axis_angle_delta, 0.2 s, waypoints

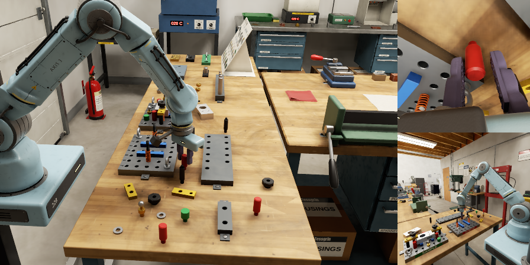R 527 134 31, 1 1 -100, 78 -63 0, 28. Base. Camera 617 -812 600, -4 89 -45, 100 5 2

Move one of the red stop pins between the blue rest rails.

position: 0.0 0.0 0.0; gripper: 1.5
base: 0.0 0.0 0.0
